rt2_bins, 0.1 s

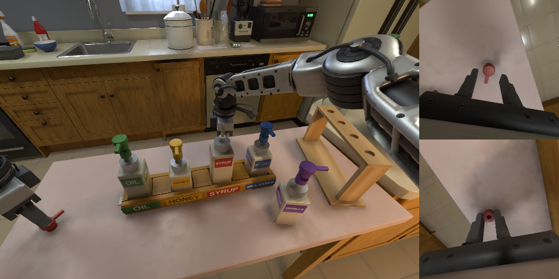R 570 -160 18, 0 0 -100, -98 22 0, 21. L 379 309 56, 0 0 -100, 64 77 0, 44. Base. Camera 123 -18 424, 75 -16 -64, -21 -98 0

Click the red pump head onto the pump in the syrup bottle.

0 128 128 131 128 128 128 218 128 128 128 128 128 128 153 128 128 128
